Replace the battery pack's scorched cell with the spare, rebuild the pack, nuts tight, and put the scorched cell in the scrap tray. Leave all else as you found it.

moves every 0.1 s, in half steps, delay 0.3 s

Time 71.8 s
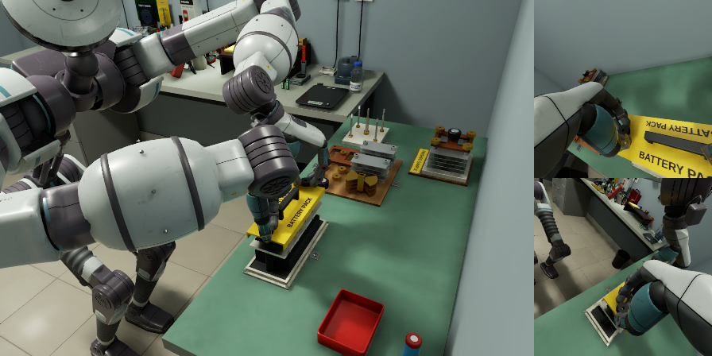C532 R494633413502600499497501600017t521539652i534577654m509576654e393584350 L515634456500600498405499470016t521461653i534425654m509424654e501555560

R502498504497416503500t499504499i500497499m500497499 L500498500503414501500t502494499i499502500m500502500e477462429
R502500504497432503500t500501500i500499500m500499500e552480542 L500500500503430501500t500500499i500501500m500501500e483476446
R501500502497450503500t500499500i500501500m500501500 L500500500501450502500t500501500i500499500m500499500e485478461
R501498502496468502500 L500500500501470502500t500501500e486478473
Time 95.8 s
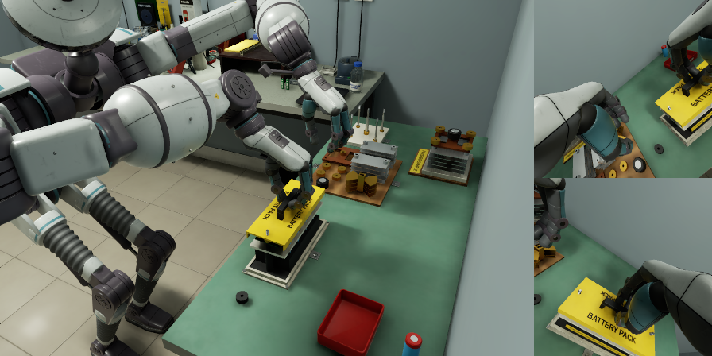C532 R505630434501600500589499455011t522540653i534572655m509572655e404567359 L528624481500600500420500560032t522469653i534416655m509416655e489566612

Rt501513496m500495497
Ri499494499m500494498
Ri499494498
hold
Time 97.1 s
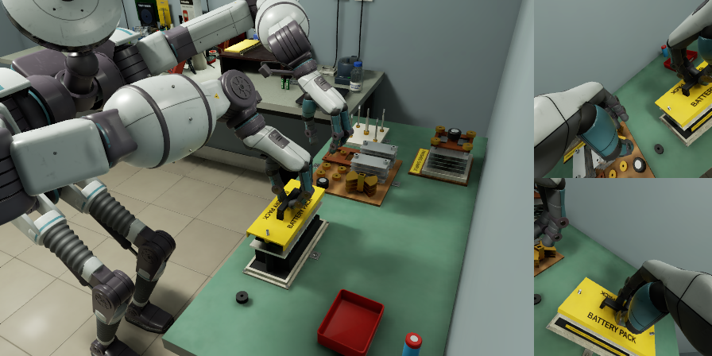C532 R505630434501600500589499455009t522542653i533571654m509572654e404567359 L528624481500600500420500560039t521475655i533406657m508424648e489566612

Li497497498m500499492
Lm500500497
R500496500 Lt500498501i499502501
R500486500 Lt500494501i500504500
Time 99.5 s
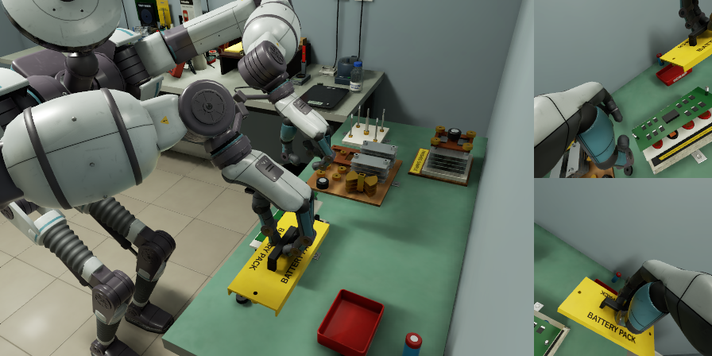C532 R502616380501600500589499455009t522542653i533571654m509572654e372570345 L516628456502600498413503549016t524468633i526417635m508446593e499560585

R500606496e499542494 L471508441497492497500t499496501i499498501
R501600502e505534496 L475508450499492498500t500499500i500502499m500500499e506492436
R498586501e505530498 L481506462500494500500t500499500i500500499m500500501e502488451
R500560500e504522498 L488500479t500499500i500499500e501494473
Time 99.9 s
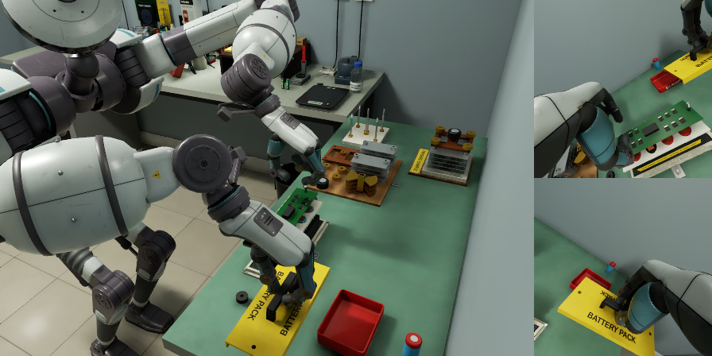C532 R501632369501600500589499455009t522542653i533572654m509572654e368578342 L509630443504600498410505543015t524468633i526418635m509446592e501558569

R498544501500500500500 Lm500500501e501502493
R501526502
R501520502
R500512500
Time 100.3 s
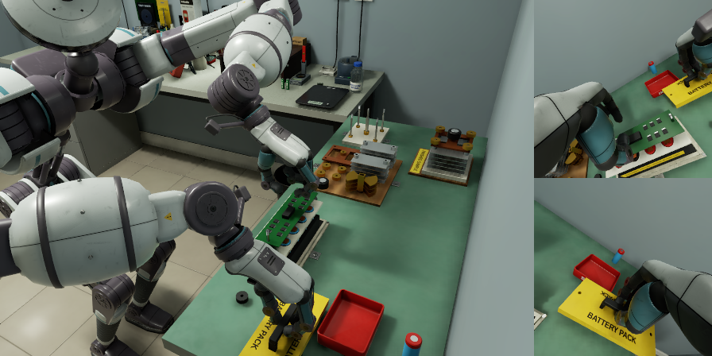C532 R501650369501600500589499455009t522542653i534572655m509571654e368584342 L505631435505600498408505539014t524466633i526418635m509446593e502557559

hold
hold
hold
Rt501508498i499497499m500496498 L501518502
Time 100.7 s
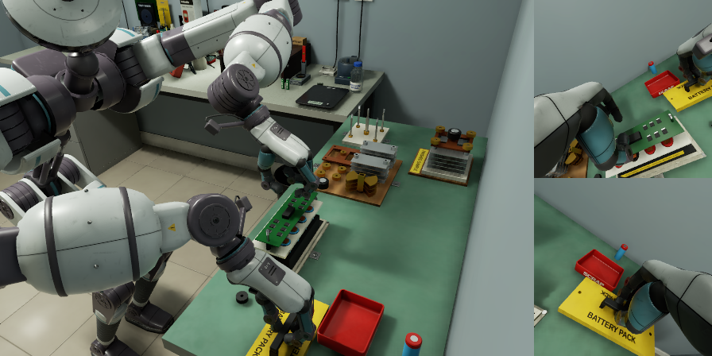C532 R502654369501600500589499455009t522542653i534571655m509571654e369586342 L505631435505600498408505539014t524466633i526417635m509446593e502557559

R500498500t500502500i500499500m500499500 L501534502
R500482500t500499500i500501500m500501500 L501548502
R501464502 L500548500e506518493
R501450508i500501500m500501500 L498540501
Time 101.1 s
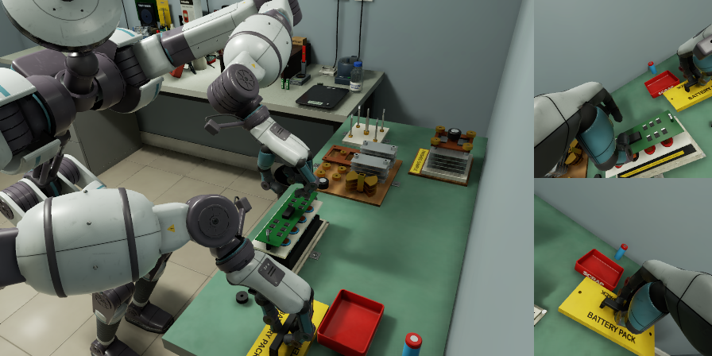C532 R501654369501600500589499455009t522541653i534571655m509571654e369586342 L505632435505600497408505539014t524466633i526417635m509446593e502558559

R501444517500498500500t500499500i500501500m500501500e503476503 L498530501
R505436531500494500500t500495500i500507500m500506500e509472505 L500522500
R506432543501490502500t500494500i500508500m500508500e514466507 L501520502
R506430548501490502500t500496500
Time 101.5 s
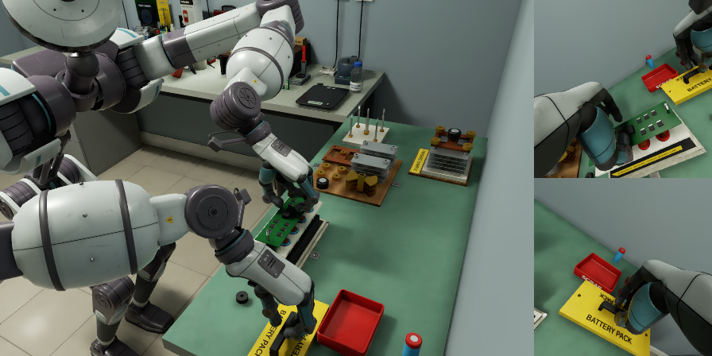C532 R502649369501600500589499455012t522540653i534572655m509572654e368584342 L505641435504600498408505539014t524466633i526417635m509446593e504562558

R504434544500492500500t500499500
R503450536500494500500
R504464524500496500500
R503484512
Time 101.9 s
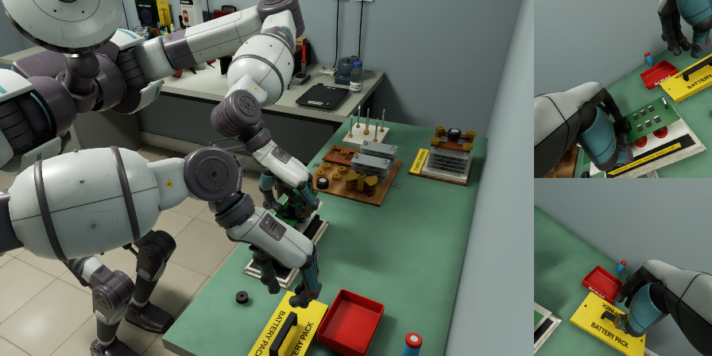C532 R503635377501600500591499459024t522535653i534580655m509580654e370578343 L505644435504600497408505539014t524466633i526417635m509446593e504564557

hold
Lt500501500
Lt500499500i500502500
Lt500495500i500505500
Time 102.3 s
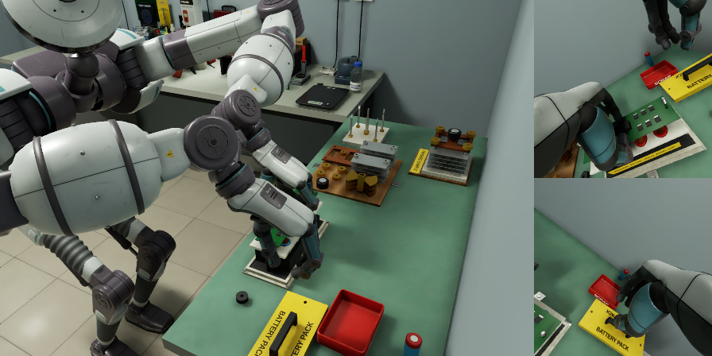C532 R503627382501600499593499462025t522535653i534581655m509580654e373575344 L505644435504600497408505539014t524466633i526417635m509446593e504564557

L500502500t500496500
Lt500497500i501505500
Li501504500
Lt500499500i501504500
Lt500498500i500504500
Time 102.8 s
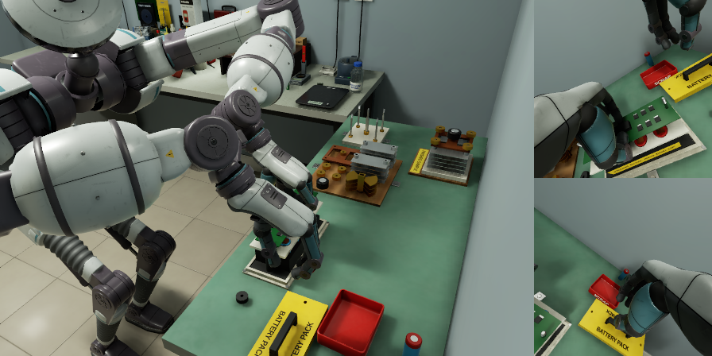C532 R503627382501600500593499462025t522535653i534581655m509580654e373575344 L505645435504600497408505539008t524462633i526421635m509446593e504564557

Lt500497500i500504500
Lt500496500i500499500
Lt500499500i500501500
Lt501497498i501504498m500500497
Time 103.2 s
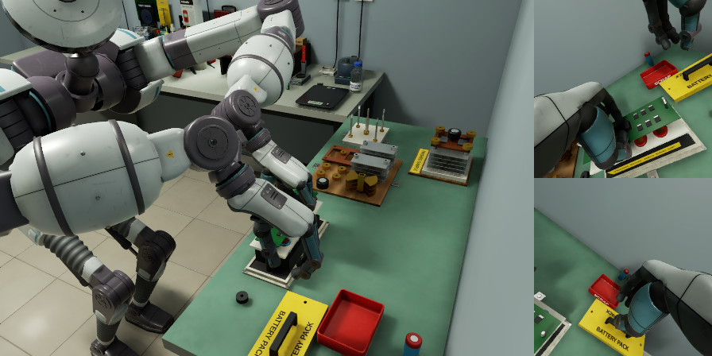C532 R503627382501600500593499462025t522535653i534581655m509580654e373575344 L505645435504600497408505539004t524460633i527427635m509446593e504564557

Lt501495497i501507497m500501496
Lt501494497i501507497m500501496
Lt500493498i501507497m500500496
Lm500500496
Lm500500496
Lt501494498m500500496
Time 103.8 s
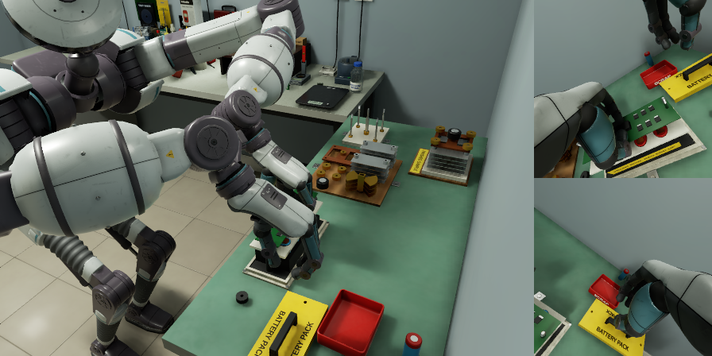C532 R503627382501600500593499462025t522535653i534581655m509580654e373575344 L505645435504600498408505539002t524459632i527427635m509446590e504564557

hold
Rt499495502i499507502m499496497 Lm500500496
Rt499480503i497523503m498482483
Rt499464501i493537501m498475462 Lm500499497
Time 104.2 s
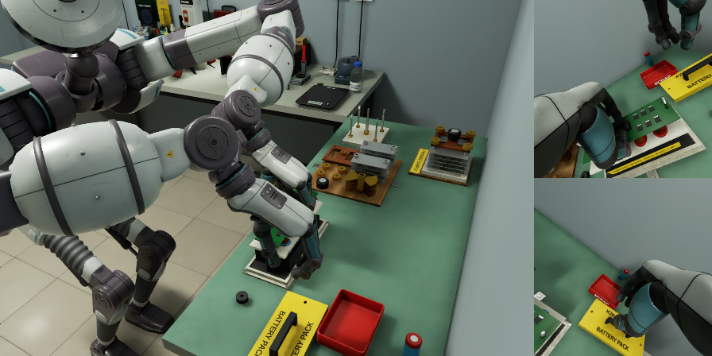C532 R503627382501600500593499462025t522535653i534581655m509580654e372575344 L505645435504600497408505539001t524459633i527427635m509446585e504564557

Rt500459498i490538497m500480448
Rt501470496i491526495m501491462
Lm500499499
Rm501500493
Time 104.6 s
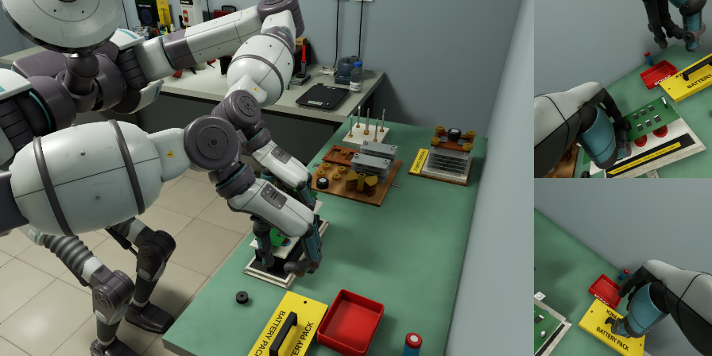C532 R503627382501600500593499462045t521517656i531603658m507562635e373575344 L505645435504600497408505539002t524459633i527427635m509446581e504564557

Rm500501495
Rt500499500m500501496
hold
hold
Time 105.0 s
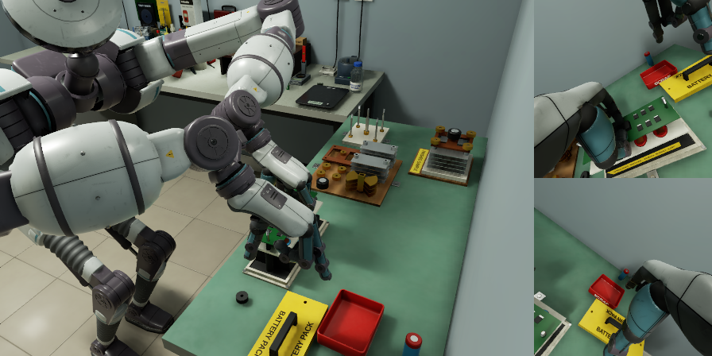C532 R503627382501600500593499462082t522487652i522627654m508553597e372575344 L505645435504600497408505539002t524459633i527427635m509444579e504564557

Rt500506501i499498500 L500492500
Rt500509501i499495501 L500482500
Rt499512501i499493501 L499468498
R500498500t500511500i500494499 L499458498e493474503
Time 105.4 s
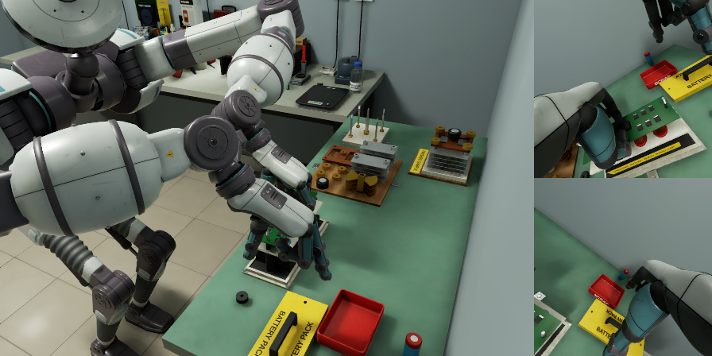C532 R503627382501600500593499462084t522486652i522627654m508554593e373575344 L505645435504600498408505539002t524459633i527427635m509444579e504564557

Rt500511500i500495498 L500446500e490466507
Rt500511500i500496498 L503442501
Rt500511500i500495499 L514438507500498500500
Rt500511500i500493500 L530440513
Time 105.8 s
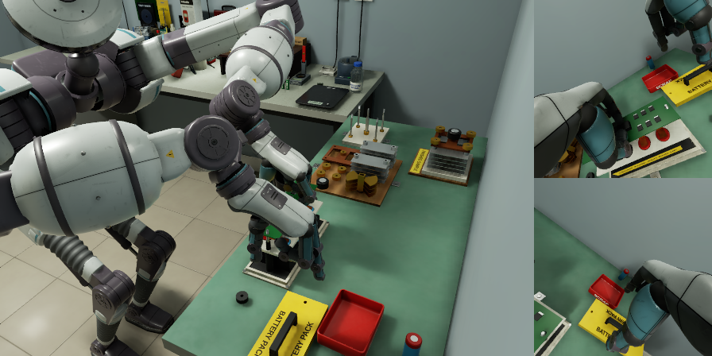C532 R503627382501600500593499462063t521501653i521615656m508554593e372575344 L505638435505600497408505539002t524459633i527427635m509444579e503561558

Rt500511500i500490500 L558458527e494490544
Rt500510500i500489500 L583484539e496504554
Rt500509500i500489500 L597498546e498516560
Rt500508500i500489500 L603502548e499520555
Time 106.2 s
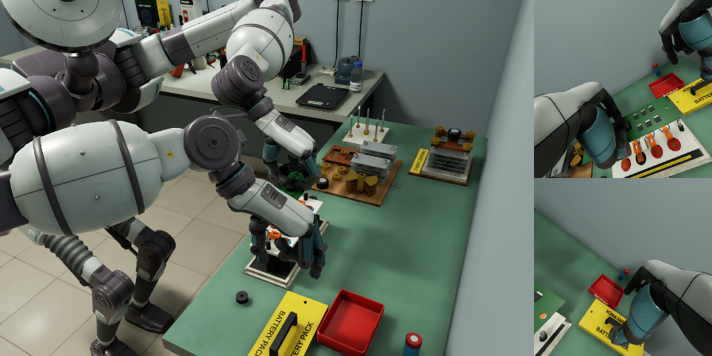C532 R503627382501600500593499462046t522514653i522607655m508554593e372575344 L509626437505600497408505539002t524459633i527427635m509444579e502556561

Rt500506500i501490500 L602500546e498520549
R499500503t500501500i500497500m500500499 L600500547e497520547
R499498522t500498500m501500500 L599500545e496518541
R502496543500502500500t500501500i500498500m500500501 L600500547499500498500e496514535
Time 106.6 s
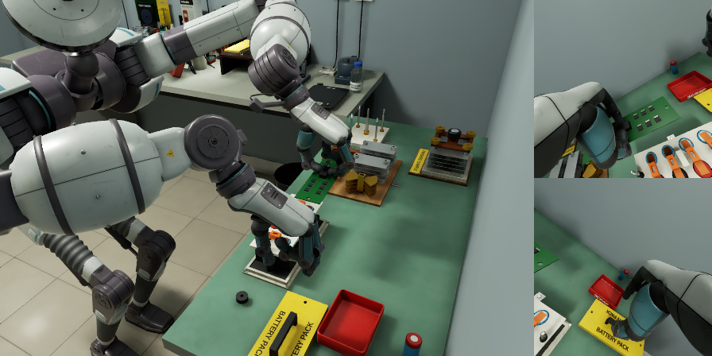C532 R503627382501600500593499462029t521525653i522594655m508554593e372575344 L529625446504600498408505539002t524459633i527427635m509444579e501558572

R504494562m500500501 L600502547
R503492571500502500500t501507499i501492499m500500497e535480515 L600500547
R502492574500504500500t500502500i500498500m500501500 L600500547
R500492574t500503500i500497500m500500499 L600500547
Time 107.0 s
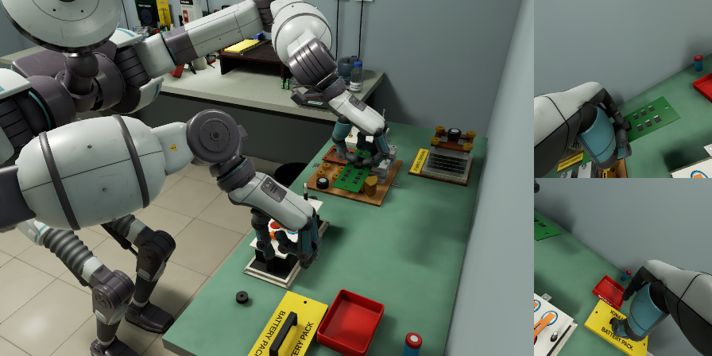C532 R503627388501600500592499461026t521525653i522590655m509554593e374574344 L549625455505600498408505539002t524459633i527427635m509444579e500562580

R501494572501504502500t499498501i499502501m500500502 L599504545e501514508
R501494572i500501500 L596514543
R503492571500504500500 L580542537
R501494572e544482524 L559574528
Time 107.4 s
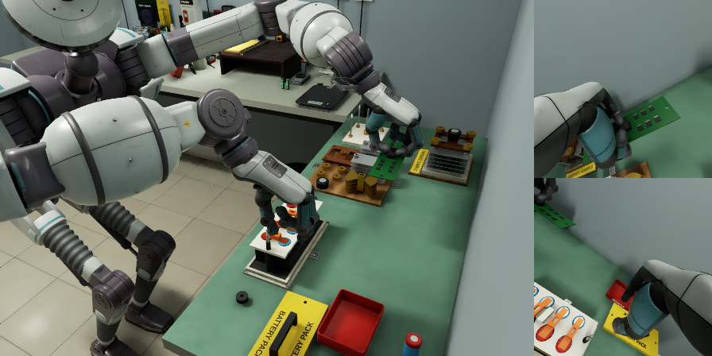C532 R504625403501600500591499460021t522529653i522586655m509554592e382571347 L570625465505600498408505539002t524459633i527427635m509444579e501566584

R502494574500504500500e548478529 L533598516e511542500
R502494574e548480529 L514608507e510540498
R503496571500504500500e548486529 L502604499e507542497
R502506567e546492530 L497600499e505542496
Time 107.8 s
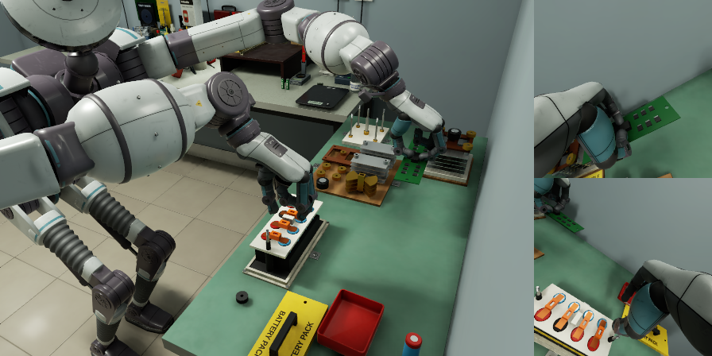C532 R504624417501600500590499457023t521528654i523588655m509554593e390568352 L585636472505600498408505539002t524459633i527427635m509444579e502571584

R501526552500502500500e538502522 L497578499e505530496
R500544535 L499554498
R498558514 L497528499
R500558504
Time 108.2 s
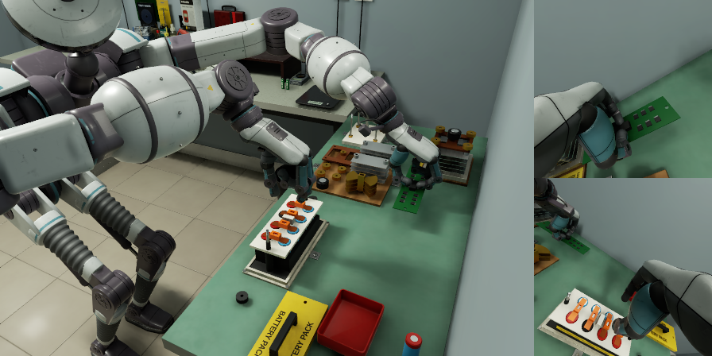C532 R505624432501600500589499455023t521528654i523588655m509554593e400565357 L586656472505600498408505539002t524459633i527427635m509444579e504580583

R499552498e505524498
R500542500e504514498 L500498500
R500532500
R500528500
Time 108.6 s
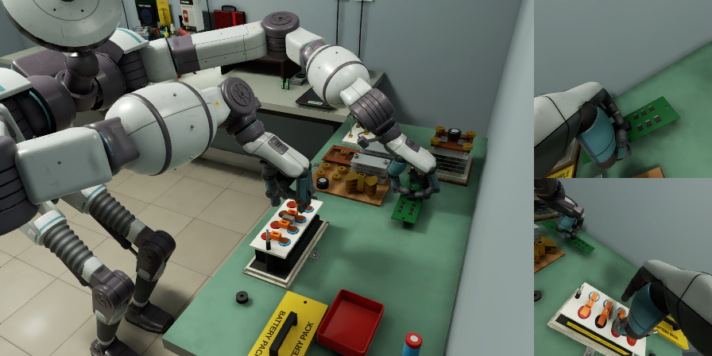C532 R505635435501600500589499455023t521528654i523588655m509554593e405569359 L585662472505600498408506539002t524459633i527427635m509444579e504583583

R499520498
R500508500
hold
hold
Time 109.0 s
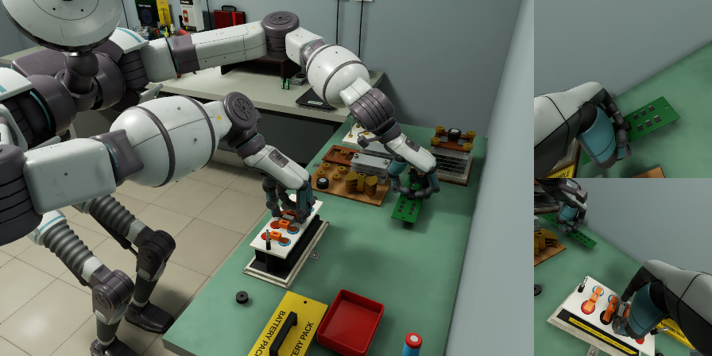C532 R505642435501600500589499455023t521528654i523588655m509554593e406573359 L586661472505600498408506539002t524459633i527427635m509444579e504583583

hold
Rt500504499i500499500
Rt500507499i500496500
Rt500510499i500492500 L500500500
Rt500511500i501490500
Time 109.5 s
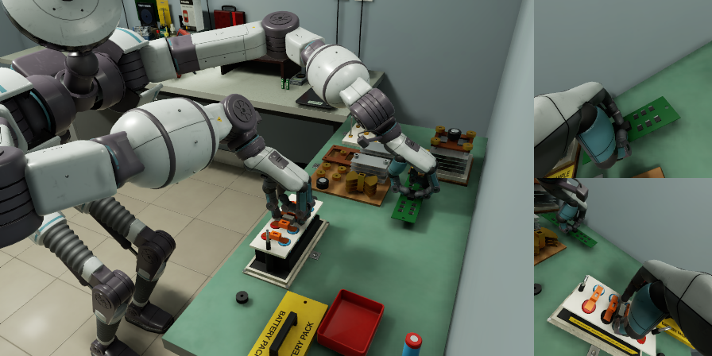C532 R505642435501600500589499455023t521528654i523588655m509554593e406573359 L586661472505600498408506539002t524459633i527427635m509444579e504583583

Rt500499500i500499500
Rt500502499i500498499m500500498
Rt501507498i501494498m500499496
Rt501513497i502488497
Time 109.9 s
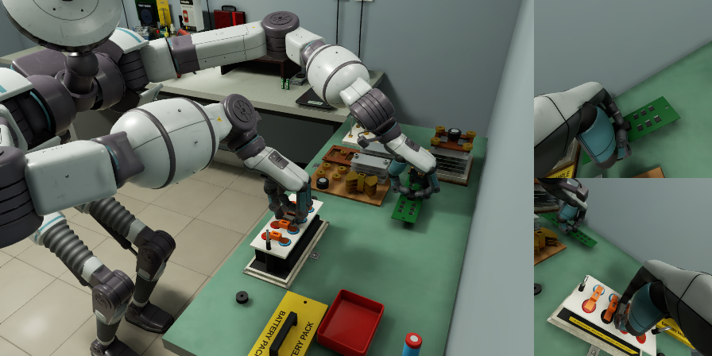C532 R505642435501600500589499455010t521536653i523580655m509554593e406573359 L586661472505600498408506539002t524459633i527427635m509444579e504583583

R500498500m500500496
R500488500m500500496
R500474500m500500496
R500458500m500500496
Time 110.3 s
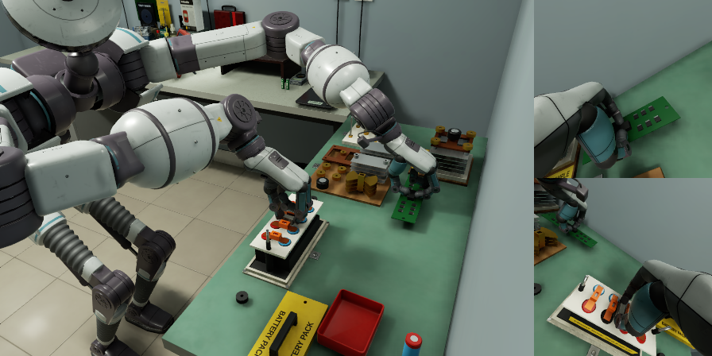C532 R505642435501600500589499455009t521537653i524579654m509554590e406573359 L586662472505600498408506539002t524459633i527427635m509444579e504583583

R500448500m500500496e492470501
R501442502
R501440502m500500496
R503436501
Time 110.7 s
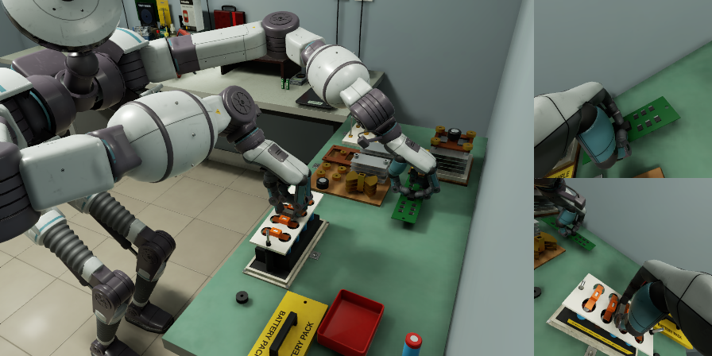C532 R505637434501600500589499455009t521537653i524579654m509554584e405572359 L586662472505600498408506539002t524459633i527427635m509444579e504583583

R514432496e497468508
R544448491m500502498e515472519
R576476488e536492528
R603496485e553506535 Lt500494498i502508496
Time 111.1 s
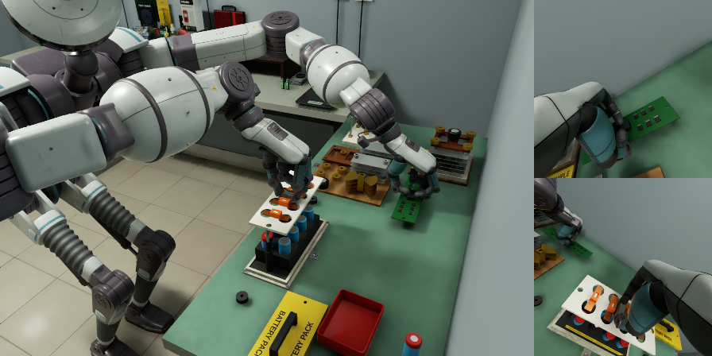C532 R505624435501600500589499455009t521537653i524579654m509554580e404566359 L586662472505600498408506539002t524459633i527427635m509444579e504582583

R611508483e556514536
R610516481e557518538
R602528483e554524537
R578556487e545536528
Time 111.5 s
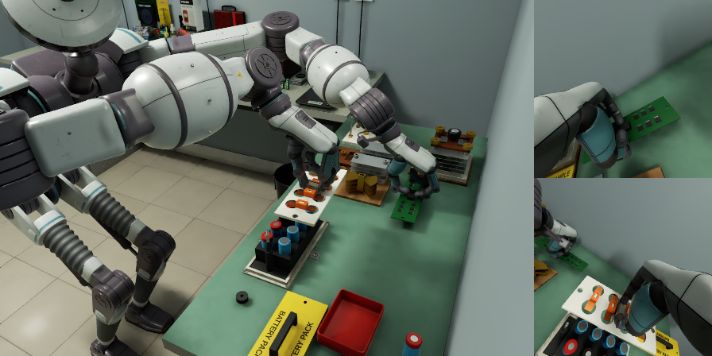C532 R521619432500600500589500455010t521537653i524579654m509556579e410563364 L586662472505600498408506539002t524459633i527427635m509444579e504583583

R549588491e531546515
R520610495501502497500e515554500
R505614498e512558497
R498606501e506552495
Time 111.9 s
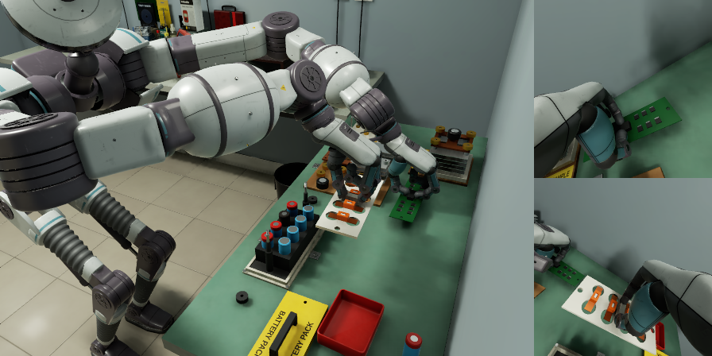C532 R540627429500600500589500455010t521537653i524579654m509556578e421568372 L586661472505600498408506539002t524459633i528427635m509444579e504583583

R498592501e508548499
R500568500e504532498
R500546500t502511497
R500528500
